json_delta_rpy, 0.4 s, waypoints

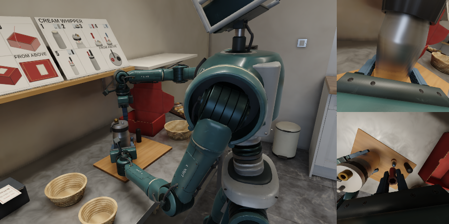R 546 -213 190, -1 -1 -100, 43 -90 0, 19. L 527 -124 82, 52 -85 -9, -85 -52 1, 77. Base. Camera 25 696 598, 29 -89 -35, -95 -30 -3

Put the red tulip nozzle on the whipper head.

{"right": {"position": {"x": -6.0, "y": 19.1, "z": 50.0}, "rotation": {"roll": 0.1, "pitch": -0.1, "yaw": 48.8}, "grip": 0.11}, "left": {"position": {"x": 0.0, "y": -0.6, "z": 2.0}, "rotation": {"roll": 0.5, "pitch": -0.1, "yaw": 0.3}, "grip": 0.58}, "base": {"forward": 0.7, "left": 0.2, "turn_left": 0.0}}
